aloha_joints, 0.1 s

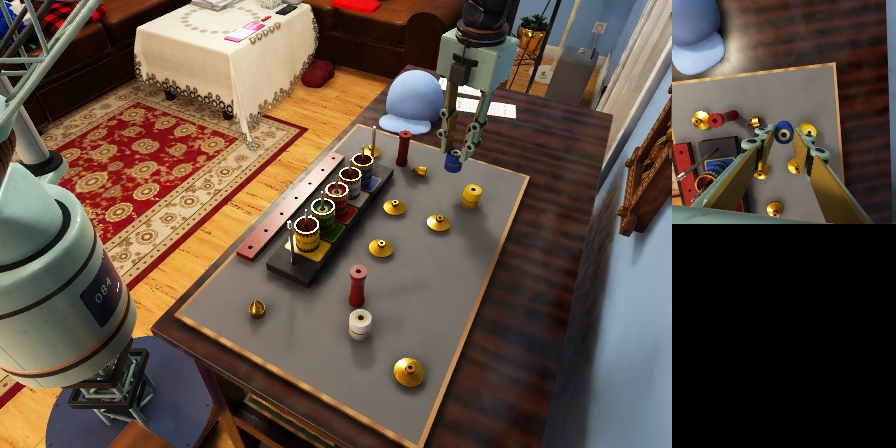R joints -16 45 83 0 51 151, 894 247 137, 2 0 -100, 72 -70 2, 36. Torso joints 186. Camera 622 -562 707, 0 70 -71, 100 0 0
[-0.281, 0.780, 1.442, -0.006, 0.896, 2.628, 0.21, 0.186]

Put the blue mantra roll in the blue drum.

[-0.297, 0.710, 1.538, -0.002, 0.896, 2.641, 0.18, 0.186]
